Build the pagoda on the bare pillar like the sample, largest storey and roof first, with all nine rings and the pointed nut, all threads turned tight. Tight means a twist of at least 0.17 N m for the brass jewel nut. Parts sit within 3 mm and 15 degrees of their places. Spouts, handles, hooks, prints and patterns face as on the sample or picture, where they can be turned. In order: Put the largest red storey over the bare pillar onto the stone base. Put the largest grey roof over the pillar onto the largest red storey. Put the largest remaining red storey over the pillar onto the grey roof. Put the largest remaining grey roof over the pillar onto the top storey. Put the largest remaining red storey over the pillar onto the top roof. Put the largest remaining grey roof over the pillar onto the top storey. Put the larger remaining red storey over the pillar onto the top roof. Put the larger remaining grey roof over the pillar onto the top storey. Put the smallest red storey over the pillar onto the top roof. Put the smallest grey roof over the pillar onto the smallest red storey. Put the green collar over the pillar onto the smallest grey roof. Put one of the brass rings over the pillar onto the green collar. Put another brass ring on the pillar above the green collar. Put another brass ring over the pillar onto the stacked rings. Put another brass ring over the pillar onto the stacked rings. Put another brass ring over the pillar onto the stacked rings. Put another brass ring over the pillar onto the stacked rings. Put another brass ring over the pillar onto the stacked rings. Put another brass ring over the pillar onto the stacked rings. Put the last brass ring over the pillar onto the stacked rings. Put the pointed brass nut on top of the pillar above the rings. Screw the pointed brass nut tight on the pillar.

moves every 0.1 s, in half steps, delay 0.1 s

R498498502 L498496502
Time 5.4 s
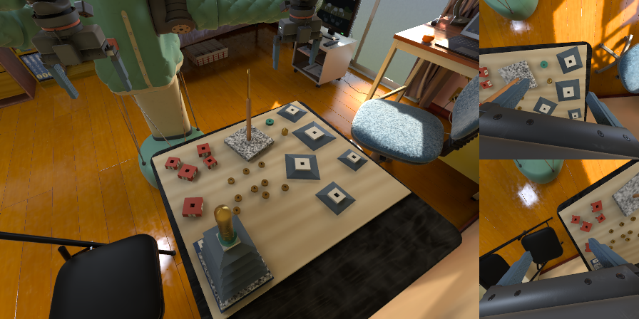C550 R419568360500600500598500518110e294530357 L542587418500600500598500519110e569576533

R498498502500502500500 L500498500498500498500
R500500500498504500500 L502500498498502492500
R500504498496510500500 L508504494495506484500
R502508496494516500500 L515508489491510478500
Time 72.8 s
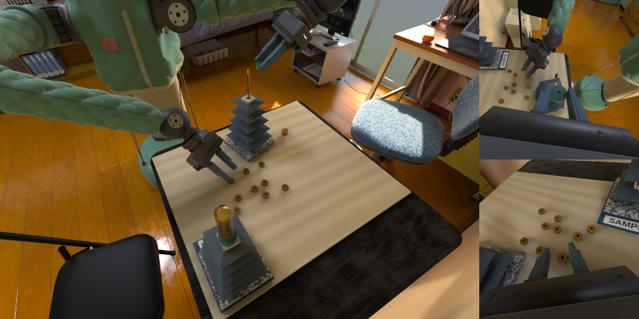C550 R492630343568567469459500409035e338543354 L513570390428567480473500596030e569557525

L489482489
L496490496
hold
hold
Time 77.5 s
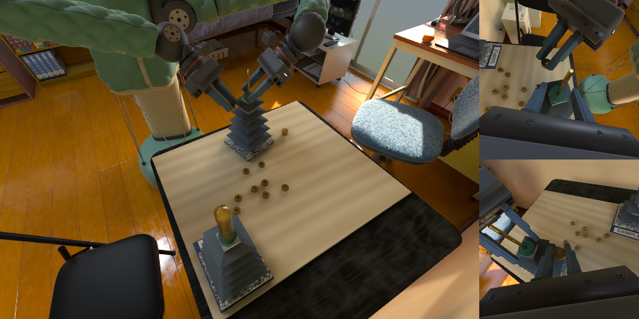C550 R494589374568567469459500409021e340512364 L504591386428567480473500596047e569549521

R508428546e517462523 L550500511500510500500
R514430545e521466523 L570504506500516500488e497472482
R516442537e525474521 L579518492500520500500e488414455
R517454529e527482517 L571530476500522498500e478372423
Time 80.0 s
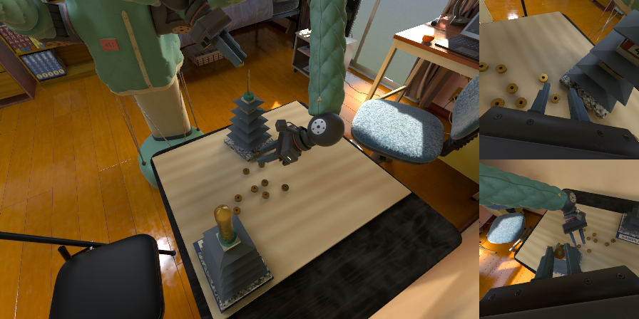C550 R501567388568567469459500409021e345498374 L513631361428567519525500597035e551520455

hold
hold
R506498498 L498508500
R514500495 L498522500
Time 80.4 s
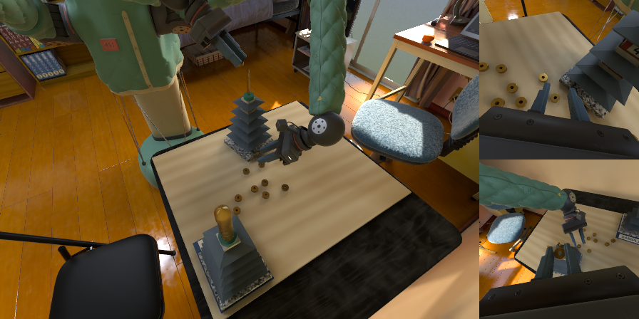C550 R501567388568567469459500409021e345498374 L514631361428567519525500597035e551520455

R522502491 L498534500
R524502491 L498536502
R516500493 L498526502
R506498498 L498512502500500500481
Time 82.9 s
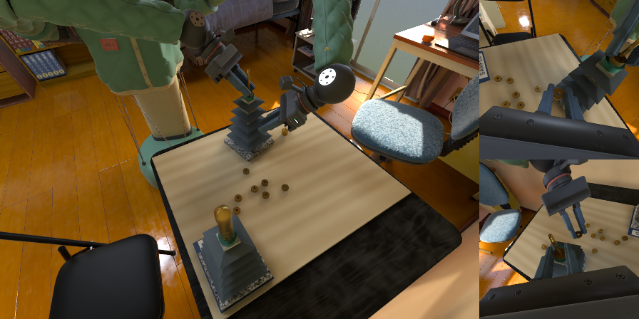C550 R507588386568567469459500409031e355510369 L513603368426567511515501599021e552508476

R496496502 L498420534502494500500e498478542
R486494505 L496420536500494500500e496478544
R470492506500502500500 L494422536500494500500e496482544
R452490502500506500500 L490424540e496486542
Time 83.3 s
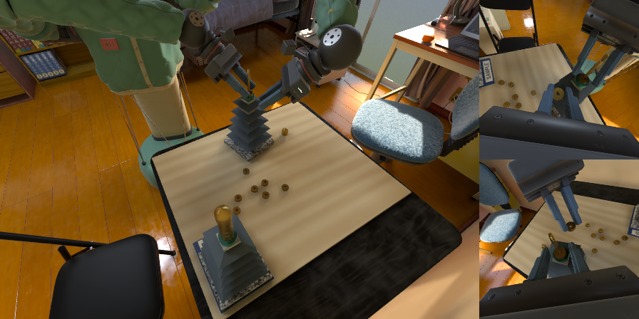C550 R506588386568567469459500409037e354510369 L513587374426567507509500600021e552502489

R442492489500510500500 L490428540e496486538
R448504463500514500500 L490436538e496490532
R461516438500516500500 L490450532e499494524
R478530415500518500500 L493466524e499498512
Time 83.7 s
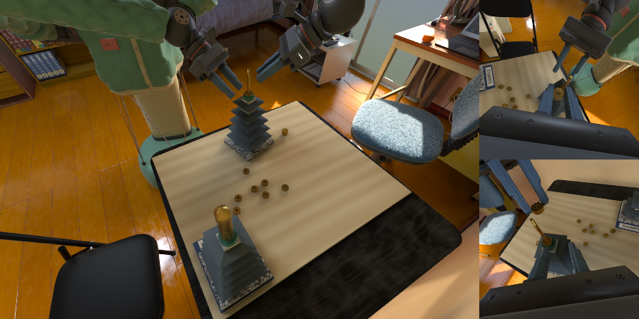C550 R496588383566567465453500412037e346509367 L512572382426567505508500600021e550498501

R491538399500520500500e507540482 L493476518e500498504
R503546398500522500500e521546483 L493484512
R507548404498522500500e531548486 L496488508
R509554408498522500500e537556486
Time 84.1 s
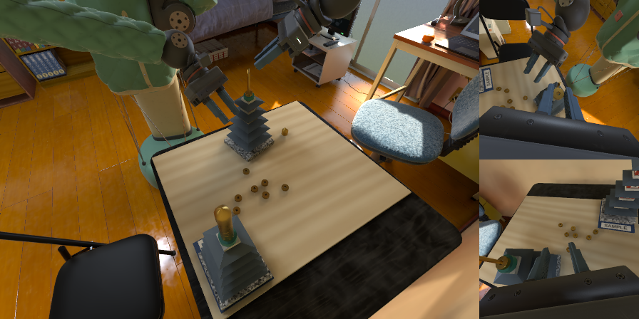C550 R494596362560567456440500420037e344515364 L511567386426567506508500600021e550496506

R511560410500522500500e541562486
R510566416500522500500e543564488
R506574420498522500500e545570488
R502578430498522500500e543570490
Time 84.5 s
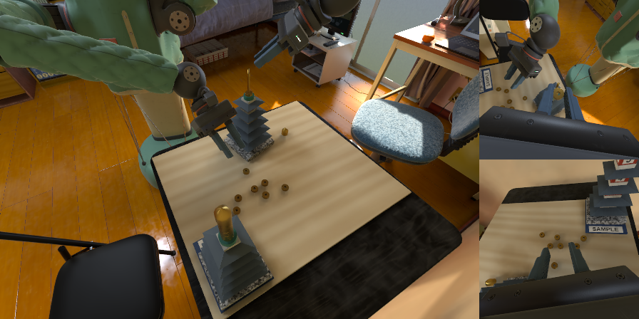C550 R497612340550567446427500432037e352529360 L510567386426567506508500600021e549496506

R499576442500520500500e540570492
R498562460500514500500e530560494
R495546474e520546495
R495526488498502498500
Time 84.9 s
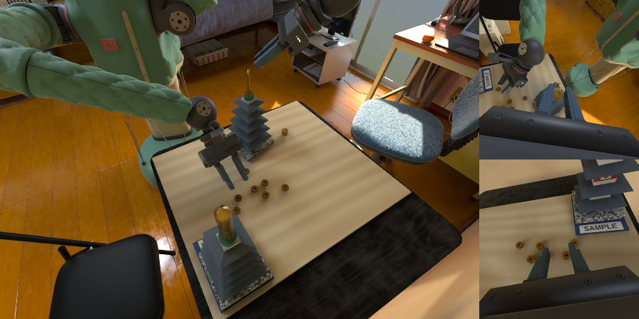C550 R497626329544568440419500441037e356538359 L511567386426567506508500600021e549496506

R496512496
hold
R498498500
hold
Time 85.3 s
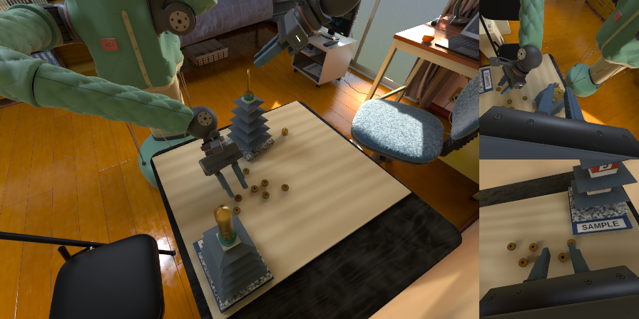C550 R497631327544567440419500442037e357541358 L510567386426567506508500600021e550496506

hold
hold
hold
L496496502
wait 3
R498508502 L488498503
R498522502 L478500503
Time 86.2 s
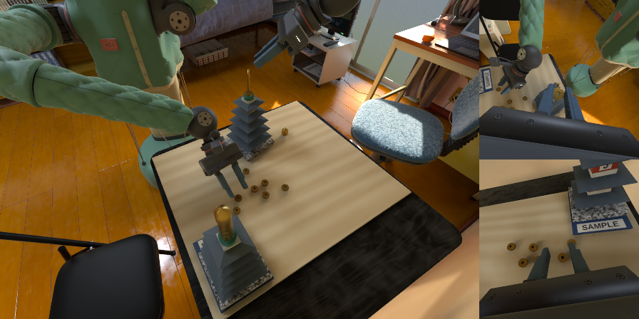C550 R497631327544567440419500442037e357541358 L510567386426567506508500600021e549496506

R496534502 L470500502
R496536502e518534499 L468500502
R498526502 L476500503
R500512502500500500479 L486498503
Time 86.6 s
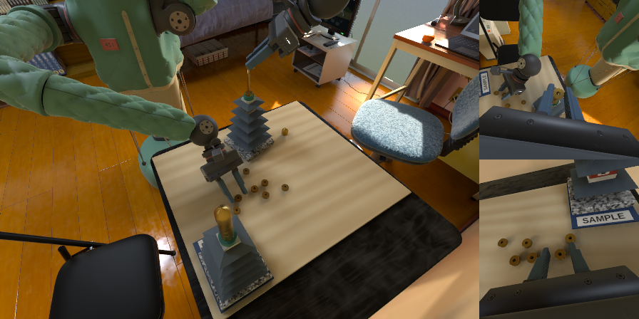C550 R496638327544567440419500442037e358546358 L505568386426567506508500600021e549496506

L492500504
R498498504 L496504504
L498506502
L498504502
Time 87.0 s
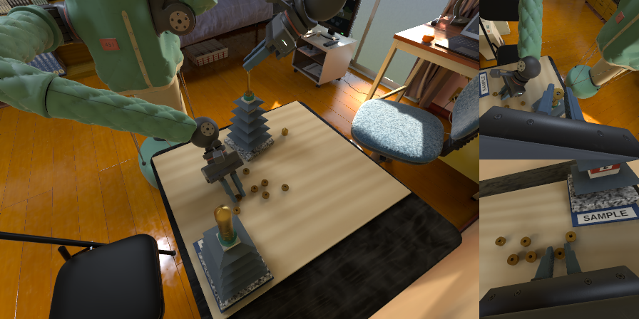C550 R497640327543567440419500442020e358547358 L504569387426567506508500600021e549496506

R498496500500500500494
hold
R498496502
hold
L498500502
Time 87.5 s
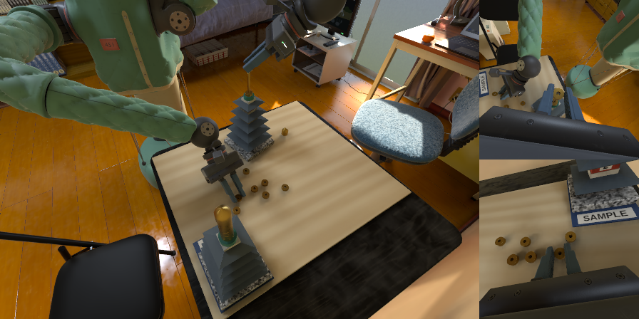C550 R497640327543567440419500442020e358547358 L504570387426567506508500600021e550496506

R498492508 L498510502e503504480
R497484514 L498522502e505508476
R499470522 L496542502e511520473
R500456530500498500500 L498564502e516528469
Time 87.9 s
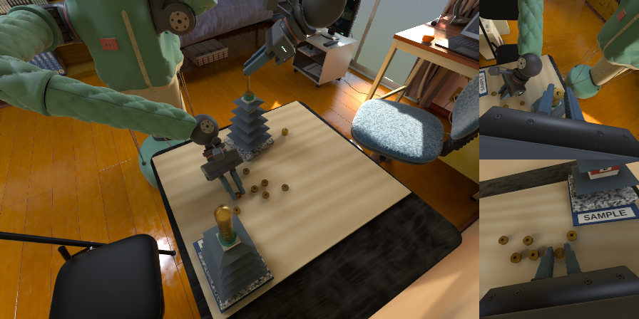C550 R496638329543567440419500442020e358546358 L504572386425566506508500600021e550497505

R504444536 L496570502e516530467
R504432544500496500500 L498548502e511522473
R503426550500494500500 L496526504e507514478
R501426552 L496510504
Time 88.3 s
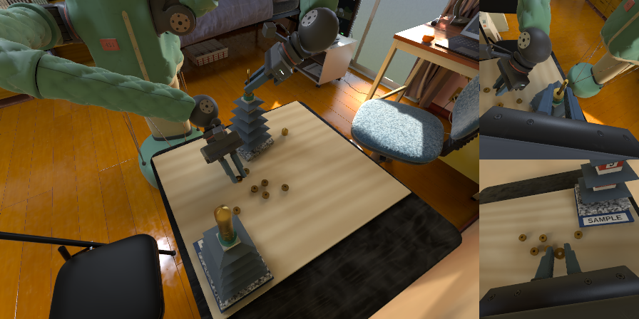C550 R498626337545567441420500440020e357538359 L504586386426567506508500600020e552501502

R497428552500496500500e503460512
R495428552500496500500e501458514 L498498502500500500517
R493432552500494500500e499460514
R491434554e495464512
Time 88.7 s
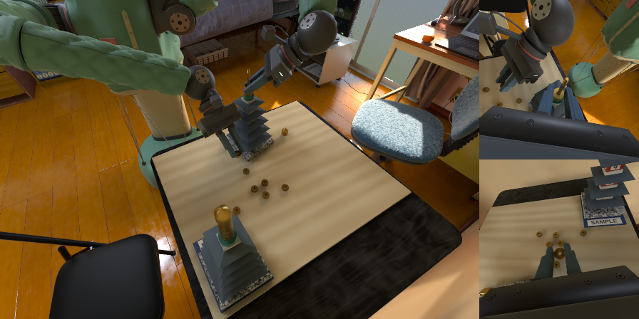C550 R497611348547567442422500437020e356527362 L504586387426567506508500600022e553501501

R487432555500496500500e493464512
R485434559500496500500e493466512 L498496502
R485436559500494500500e493466514 L508496500
R485436559500494500500e495466514 L522496495
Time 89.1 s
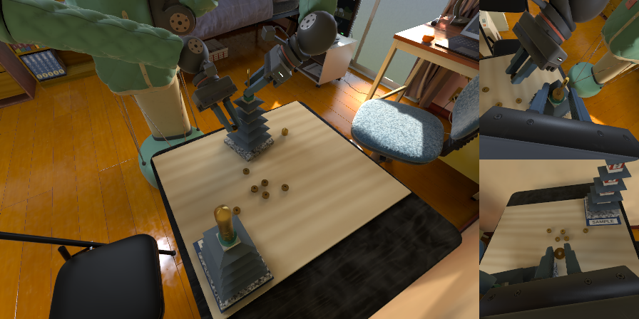C550 R495597360549567444424500434020e353517365 L504587387426567506508500600037e553501501

R487438559500496500500e497468514 L537500482500494500500
R489440562500496500500e499468516 L546506464500488500497
R493440562500496500500e503470518 L541520442500480500500
R497436562500496500500e507468520 L532534422500472500500
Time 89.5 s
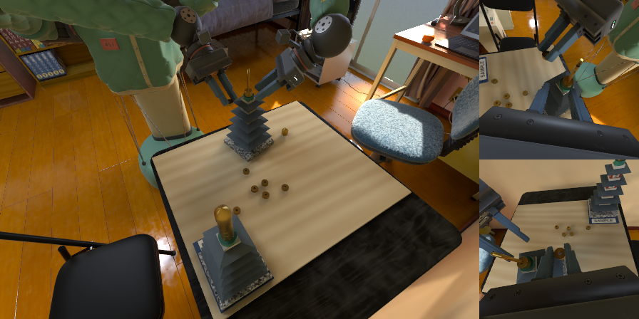C550 R493585373551567445427500432020e350508369 L512588381425566502502500600037e553503499

R507438558500494500500e517472521 L518548415498466498500
R519440557e525476521 L508560414498464498500
R528450547500496500500e535486520 L498568422498464500500
R532458536e535494516 L494574428500464500500
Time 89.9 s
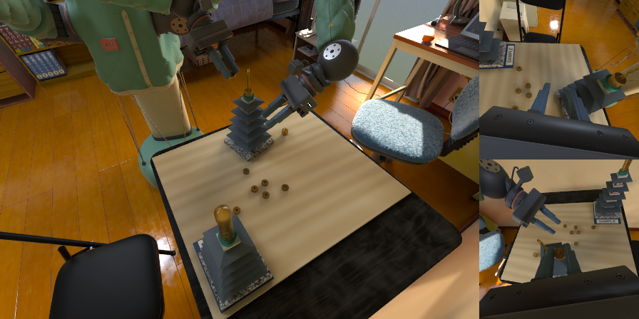C550 R496572385552567447429500429020e351500374 L516600362427567484478500598034e554506487

R525472521e530502510 L491578433500464498500
R517480513e524504505 L489582437498464498500
R510488507e518506501 L491578445498466500500
R506490506e514508499 L492576454498468500500
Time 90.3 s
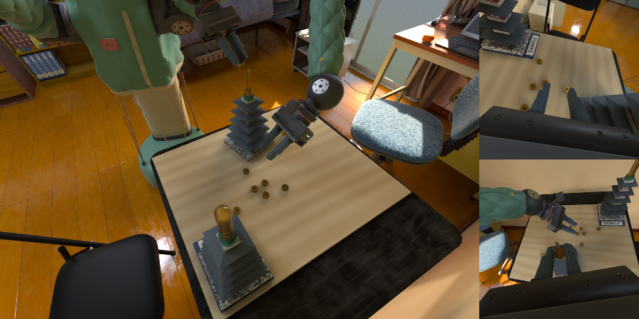C550 R501567389553567448430500429020e357497378 L515620347435567464452499588034e554513473

Re510510497 L496558468498478498500
L497540478500486498500
L497520488
L496510494
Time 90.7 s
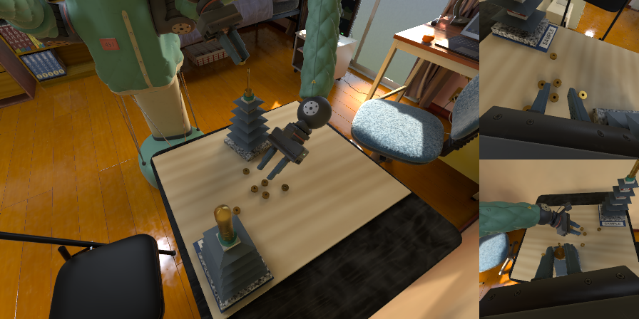C550 R502567390553567448430499429020e357497378 L515629341439567457442499582034e554517468

hold
hold
hold
R504498494 L500508502
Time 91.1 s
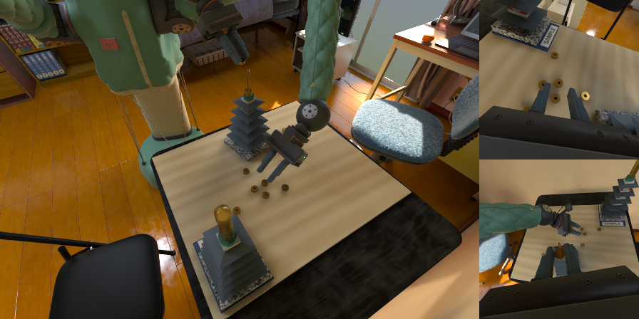C550 R502567390553567448430500429020e357497378 L515631341439567457442500581034e555518467

R511500489 L500522502
R517502483 L500532502
R519502483500498500500 L498536502
R513500487 L498524502
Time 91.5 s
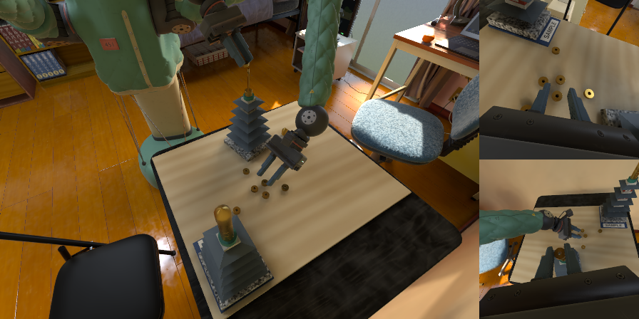C550 R505568386553567448430499429020e359498378 L515636341439567457442500582034e555521466

R504498494 L498512502498498500481
R500500500 L498500502
R498504502 L498496504500500500500
R498506502 L498496502
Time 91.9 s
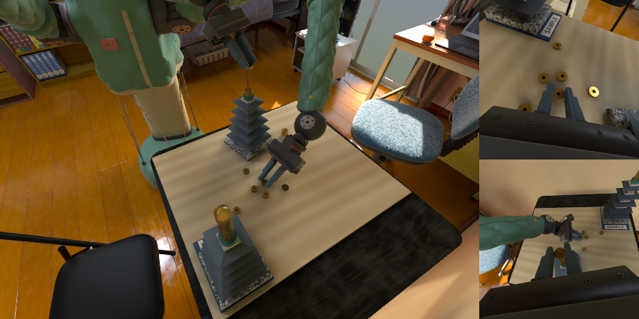C550 R507568385553567448430500428020e360500377 L515639341440567456441500581020e557525466

R498506502
hold
L498496502500500500495
hold
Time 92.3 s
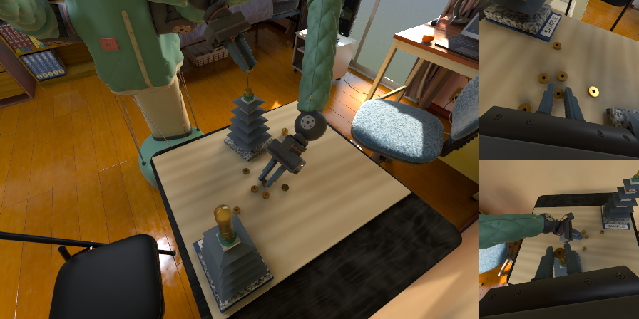C550 R507570385553567448430500428020e360501377 L515640341439567457442500581020e557525465

R496496502
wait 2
R498508502e512510499 L498488504
R498520502 L496480508
R498540504 L497466518
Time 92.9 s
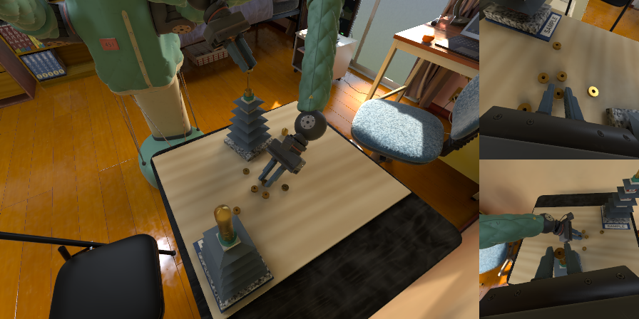C550 R507571385553567448430500428020e361501377 L515639341439567457442500581020e556523466

R498554502 L499454528
R498550502e521536489 L498440538e496470532
R496536502e518526493 L500432546e494464540
R496522502 L501426550e496462548
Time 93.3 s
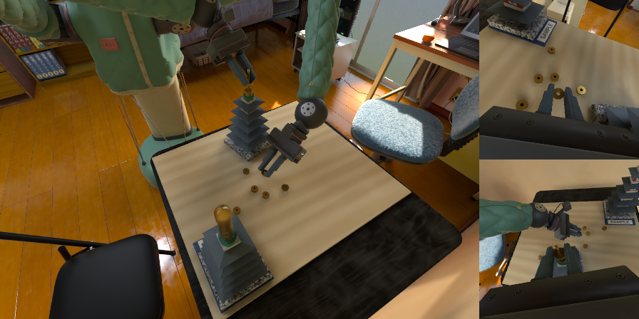C550 R507581385553567448430500428020e363505375 L515631346440567456441500581020e556518473

R498510502 L503428550
R498502502 L504430548
R498500502500500500517 L506428548
L506426548e489466550
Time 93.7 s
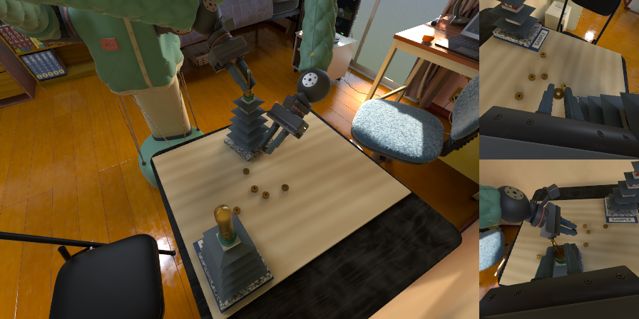C550 R506585385553567448430500428020e364507375 L516616356440567456441500581020e555509487

L504426548e486464547
L502426546e486468547
R496496502 L502426546e486472547
R488496507 L500424548e483470549
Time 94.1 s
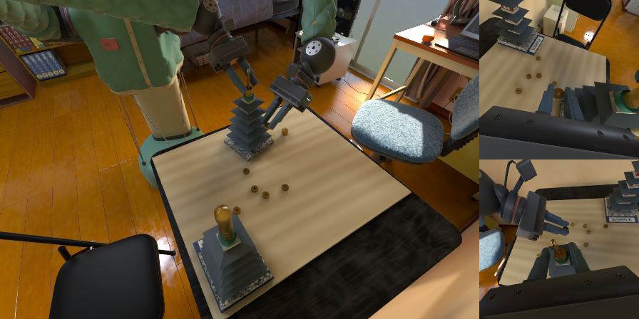C550 R506585385553567448430500428037e364507374 L517601366440567456441500581020e551499500

R475496515 L498426548e482470547
R457496516 L494426546e480472545
R441496511500500500497 L488426547e478472545
R438500491 L482428545e476472543
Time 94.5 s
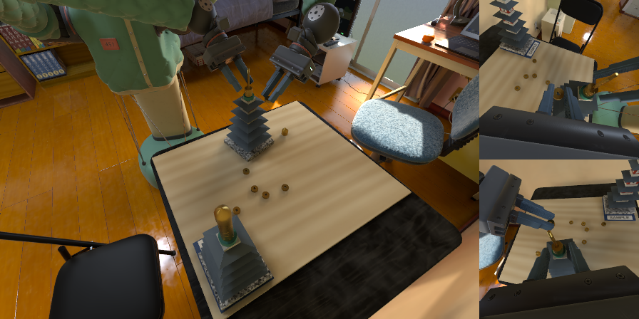C550 R502585387553567448430500428037e360506374 L517585377440567456441500581020e545491514

R446504465 L476432543e474474539
R459512436 L474444537e478480533
R470516412 L472454533e483484525
R487522401 L477468523
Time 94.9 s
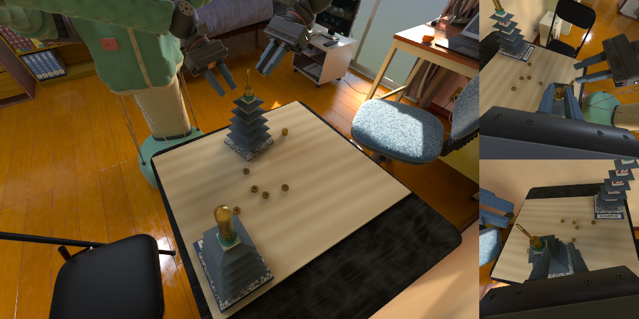C550 R491586380553567448431500428034e349506370 L513572386440567456441500581020e538483526

R497526402e485542475 L481480515
R505534404e497544478 L488488509
R511538410e507548480 L494490508
R513548413e513556479
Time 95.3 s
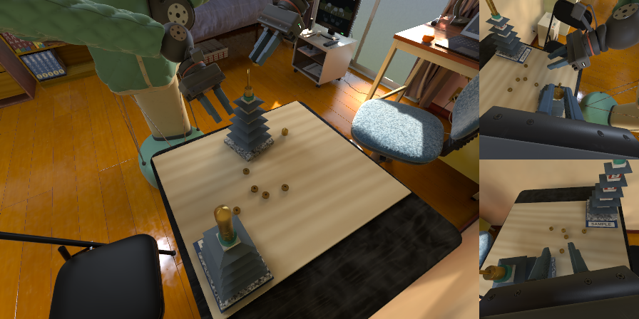C550 R490594356553567448431500428034e344516363 L509567389439567457442500581020e535481530

R512552417e517560479
R510558422e519560481 L496496502
R510564424e523564483
R508570428e525568483
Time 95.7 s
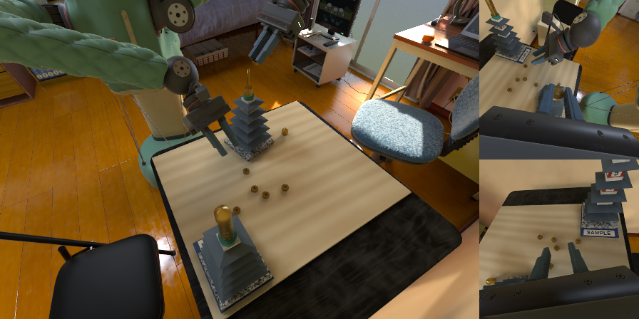C550 R493604340553567448430500428034e345524360 L509567389439567457442500581020e535481530

R507570434e525568485
R505570438e525566487
R503566444e523564489
R500552458e520556491
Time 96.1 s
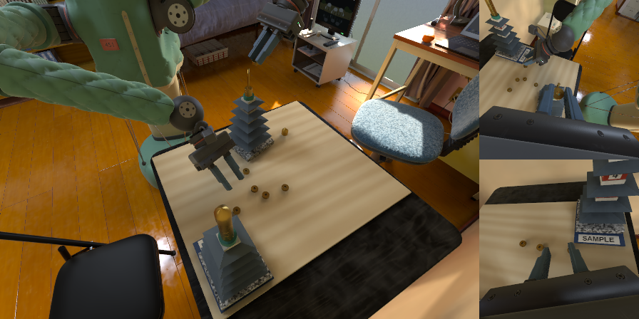C550 R495621325553567448430500428034e348536357 L509567389439567457442500581020e535481531

R499536474e518544495
R499520486e516528499
R498508494
hold
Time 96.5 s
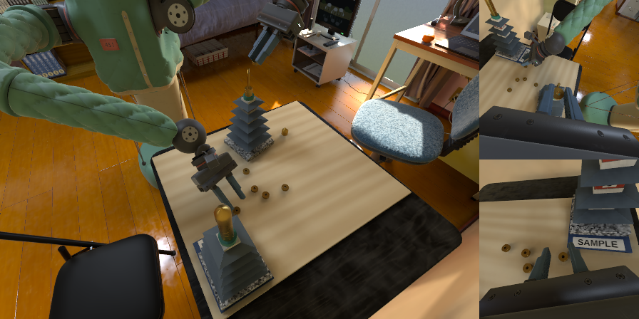C550 R496630318553567448430500428034e349544356 L509567389439567457442500581020e535481531

R498498500
hold
hold
R498510502 L490498495
R498522502 L480498491
